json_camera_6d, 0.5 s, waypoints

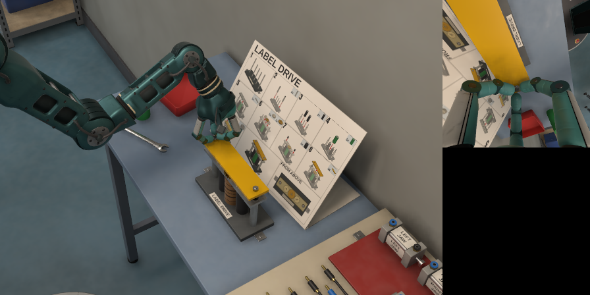R -15 -25 1518, -2 68 74, -92 -29 25, 10, tips 0 -12 136, 13 8 141, -11 6 137. Base. Camera 1263, 1 -68 -74
{"arm": {"position": [-0.015, -0.025, 1.518], "rotation": [-0.384, 0.676, -0.630, -0.923, -0.294, 0.248], "gripper": 0.010, "thumb": [0.000, -0.012, 0.136], "index": [0.013, 0.008, 0.141], "middle": [-0.011, 0.006, 0.137]}, "base": [0.000, 0.000, 0.000]}

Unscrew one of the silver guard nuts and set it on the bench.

{"arm": {"position": [-0.015, -0.015, 1.530], "rotation": [-0.672, 0.542, -0.505, -0.741, -0.501, 0.448], "gripper": 0.010, "thumb": [0.000, -0.013, 0.137], "index": [0.011, 0.006, 0.136], "middle": [-0.012, 0.006, 0.137]}, "base": [0.000, 0.000, 0.000]}
